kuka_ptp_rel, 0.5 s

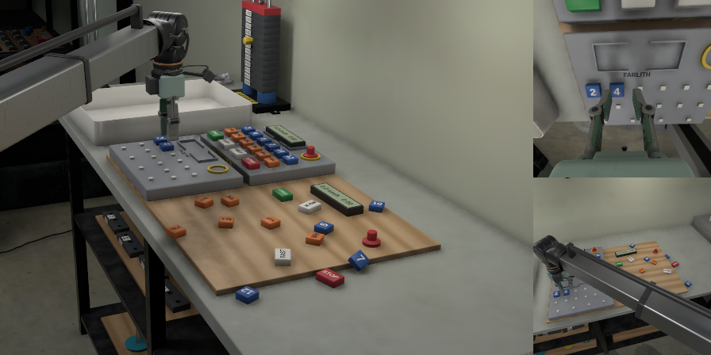R joints -43 93 248 252 0 -93 45, 749 658 85, 0 0 -100, -3 -100 0, 34. Torso joints 617. Base. Camera 169 -889 618, 44 82 -36, 89 -46 3

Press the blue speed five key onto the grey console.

PTP_REL {A1 6.37, A2 0.19, A3 -23.1, A4 -23.3, A5 0.07, A6 -0.09, A7 -12.48}
GRIP(43.3)
